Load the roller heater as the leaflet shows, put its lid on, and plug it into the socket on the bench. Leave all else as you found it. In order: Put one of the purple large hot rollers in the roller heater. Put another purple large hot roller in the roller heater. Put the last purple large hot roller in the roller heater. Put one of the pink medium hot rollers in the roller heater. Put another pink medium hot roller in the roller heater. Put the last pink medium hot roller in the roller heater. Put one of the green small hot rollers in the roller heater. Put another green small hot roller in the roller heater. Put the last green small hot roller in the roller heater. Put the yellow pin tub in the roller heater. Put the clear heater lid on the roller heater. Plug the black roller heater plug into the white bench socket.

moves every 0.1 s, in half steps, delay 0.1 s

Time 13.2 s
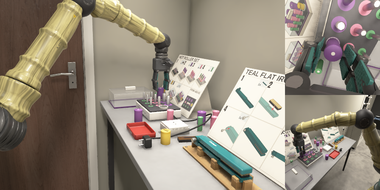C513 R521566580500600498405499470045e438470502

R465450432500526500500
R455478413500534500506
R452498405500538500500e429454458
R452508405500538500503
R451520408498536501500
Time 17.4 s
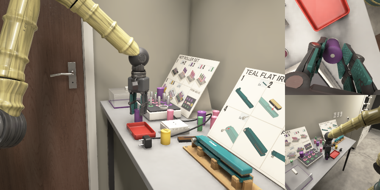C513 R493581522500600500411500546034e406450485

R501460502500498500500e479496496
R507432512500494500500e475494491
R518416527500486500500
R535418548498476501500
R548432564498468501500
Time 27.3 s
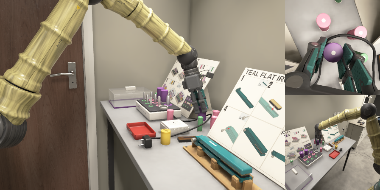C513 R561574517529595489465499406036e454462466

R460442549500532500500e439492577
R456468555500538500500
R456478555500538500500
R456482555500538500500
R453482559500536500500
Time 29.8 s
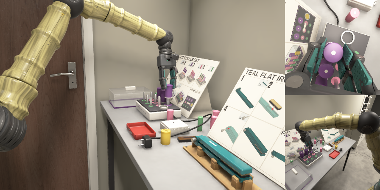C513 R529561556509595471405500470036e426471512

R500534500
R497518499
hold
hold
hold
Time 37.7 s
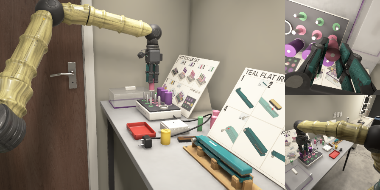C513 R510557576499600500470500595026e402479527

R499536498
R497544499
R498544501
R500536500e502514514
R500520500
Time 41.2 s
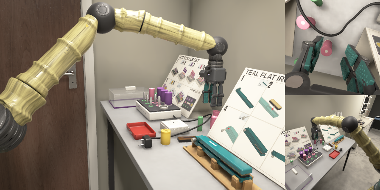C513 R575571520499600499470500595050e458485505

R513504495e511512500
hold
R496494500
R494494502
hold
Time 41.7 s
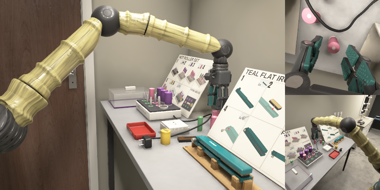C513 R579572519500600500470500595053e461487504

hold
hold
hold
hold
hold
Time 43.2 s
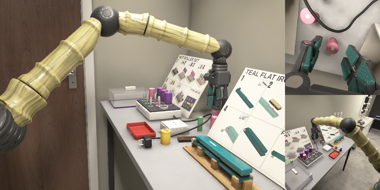C513 R578574519500600500470500595053e462488504

R498534501
R500530500
R499520498
R497508499
hold
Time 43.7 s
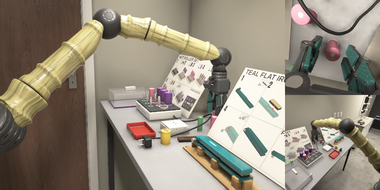C513 R578581519500600500470500595053e463490505

hold
R498498501500500500460
R498498501500500500460
R498498501500500500460
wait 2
R499498498500500500460
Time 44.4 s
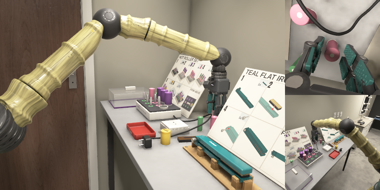C513 R578581519499600500470500595034e463490505

R499498498500500500473
hold
R498498501
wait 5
R500500500
hold
hold
hold
R499484498
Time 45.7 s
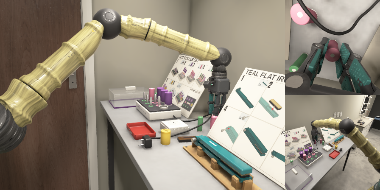C513 R578581519499600500470500595027e464490505

R498462501
R493430503e483480496
R484408509e473474498
R462406524e458466502
R440418538e443464513
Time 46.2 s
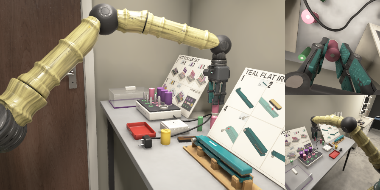C513 R577566521500600500470500595027e460486504

R425434549e433466521
R418448553e428470524
R417458556e426474524
R418466558e426476524
R412470560e424478525
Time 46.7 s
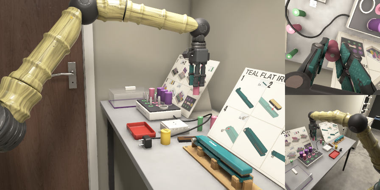C513 R556551534500600500470500595027e441477509

R408474564e422484526
R408482564e422488526
R409492564e424492525
R411500563e426496524
R411506561e426500524
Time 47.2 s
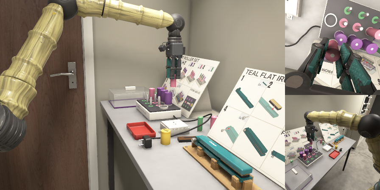C513 R531546551500600500470500595027e419472516

R417516556e432504524
R429528549e444508521
R458536530e468510518
R483534511
R496522502
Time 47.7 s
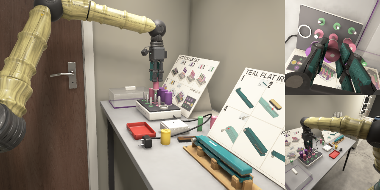C513 R514553563500600499470501595027e403474522

hold
hold
hold
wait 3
R501500497
hold
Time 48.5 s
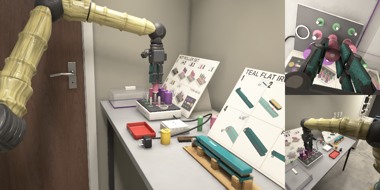C513 R514555563499600500470500595027e403474523

hold
R499498503
hold
R498502501
R496508502
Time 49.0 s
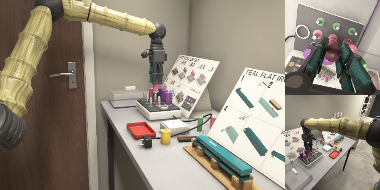C513 R514555563499600499470500595027e403474523

R497516503
R499522503498498501500
R498532501
R498542501
R498544501e503514512
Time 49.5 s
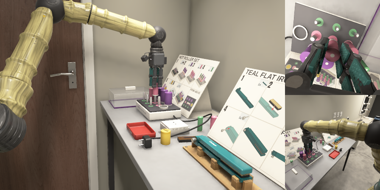C513 R514560564499600498469501595027e404476524

R500540500e503514512
R498528501e501508508
R500512500e502502504
Re501500502
hold
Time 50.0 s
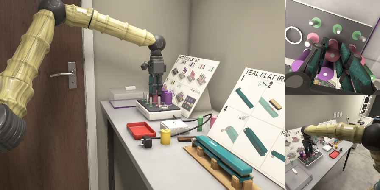C513 R514569564499600499469501595027e405478527

hold
R498502501500500500510
hold
R500502500
hold
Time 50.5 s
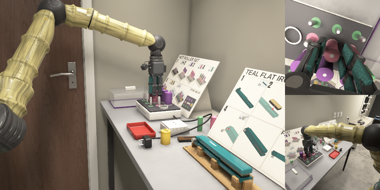C513 R514569564499600499469501595037e404478527

hold
hold
R498482501
R501464497500502500500
R509442490502510499500
R518436480502518499500e499490487
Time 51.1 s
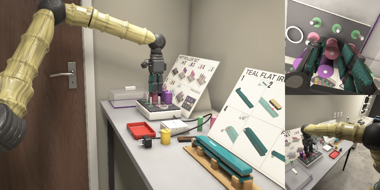C513 R514566564499600499470501595037e404477526

R526454468501526497500
R532482463499534498497
R537496459499536498500
R539498458500536496500
R536496457500536496500
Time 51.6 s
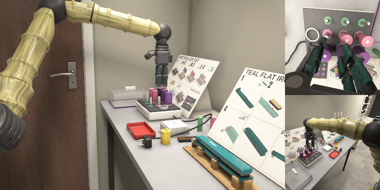C513 R521556555501600500495501600034e407476524

R534494458498536496500e515514511
R537498459498536496500e519518514
R537500459498538496496e520516511
R536500457498538496500e524516510
R536502457498536496500e524518510
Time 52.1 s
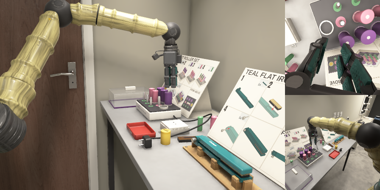C513 R532555544504600498530500595030e412480526

R535504459498536496500e525520509
R537506459498536496500e528520510
R536508457498536496500e531522511
R534510458497536497497
R534512458497536497500
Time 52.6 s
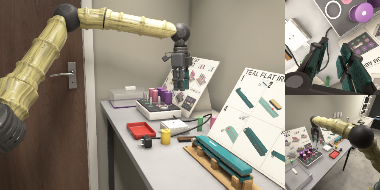C513 R542557532506600496560500580030e419485529

R537514459497536497500
R536514457498536496500
R534516458497536499497
R534516458497536499500e541534509
R537520459497536497500
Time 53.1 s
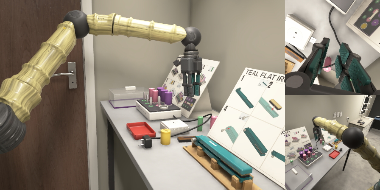C513 R552561521505599491584501555024e429491530

R537522459497536497500
R534522458497536499500
R534522456497536499500
R534522458497536497497
R535522459496536500500
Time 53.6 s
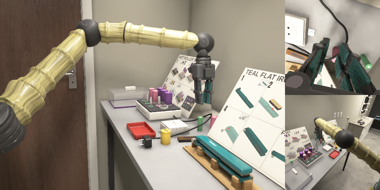C513 R562567509503599487597500523024e441500531

R533520460496536500500e549538497
R529516466497528499500e538532497
R517512478499518498500
R506502489499510498500
R500498496
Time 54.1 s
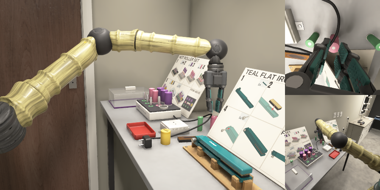C513 R571572500499599484600500495021e452508530

hold
hold
R508502499
R519504499
R525510498
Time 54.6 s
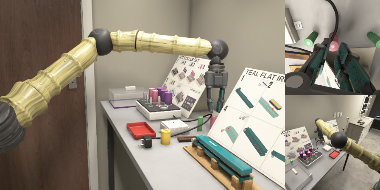C513 R571572500499599484600500493021e454508529

R525512498
R517512499
R508512499500500500503
R496506500
R487500501500500500508
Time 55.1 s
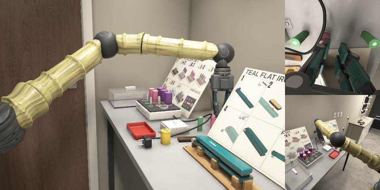C513 R577576500499599484600500494021e459511527

R483498501
R483498501502500499505
R483498501e487500510
R483498501500500500504
R484500502
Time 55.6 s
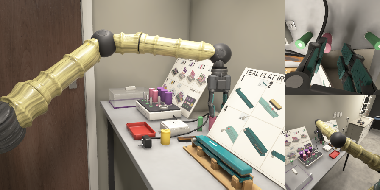C513 R574576499499599485600500493034e456510529

R486498502
R489498500
hold
hold
hold
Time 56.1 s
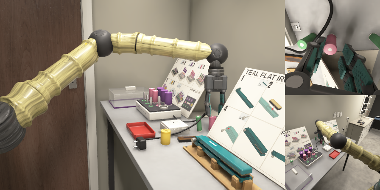C513 R571576500499599484600500493039e453510530

R498498501500506500500
R496498500500512500500
R496498500500518500500
R496498500500522500500
R496498500500520500500
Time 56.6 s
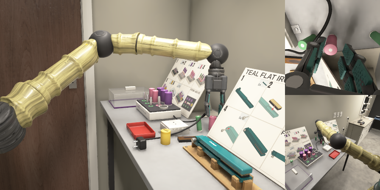C513 R571576500498599484599500485039e454510530

R496500500500516500500
R496504500500510500500
R497510499
R498516501
R498518501
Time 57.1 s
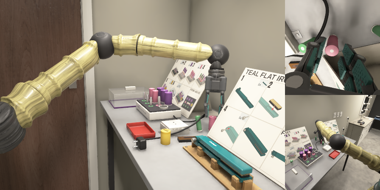C513 R570577500496599485596500473038e454512531

R498516501e502512506
R498512501e502512506
R498508501
R497502499
hold
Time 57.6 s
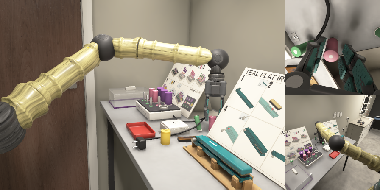C513 R570581500496599485596500473038e455514532

R497498499500500500461
hold
hold
hold
hold
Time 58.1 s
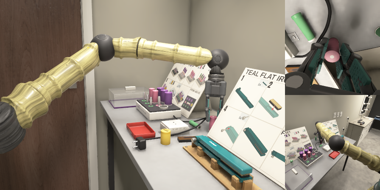C513 R570581500496599485596500473028e455514532

R498498501
hold
hold
hold
hold
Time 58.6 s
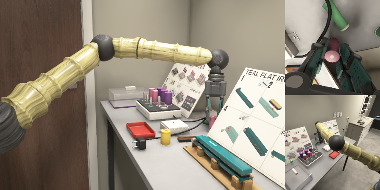C513 R570581500496599485596500473027e455514532

R496498502
hold
hold
hold
R502492499
R505488502
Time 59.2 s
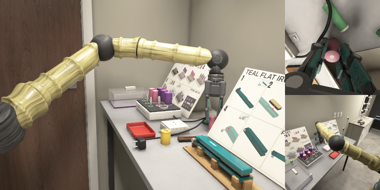C513 R570581500496599485596500473027e454514532

R510490504
R513492505
R516494506
R515494505
R516496506
